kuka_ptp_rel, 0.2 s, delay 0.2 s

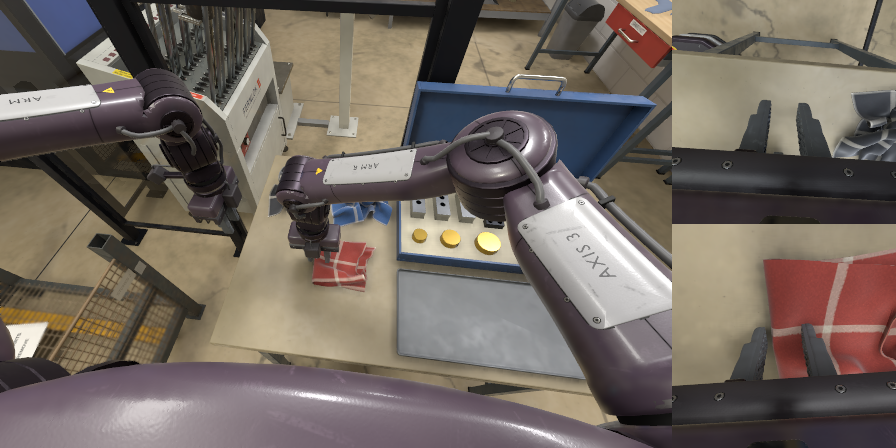R joints 89 -13 -121 68 -63 11 -6, 446 93 16, 0 -4 -100, 0 -100 4, 33. L joints 108 58 -117 110 -76 5 49, 445 283 141, 0 0 -100, 100 -1 0, 24. Torso joints 767. Base. Head 7 56. Camera 127 12 647, 56 7 -83, 12 -99 0

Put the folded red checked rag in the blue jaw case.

R: PTP_REL {A1 0.07, A2 0.25, A3 0.02, A4 0.27, A5 -0.04, A6 -0.02, A7 -0.02}
R: GRIP(21.8)
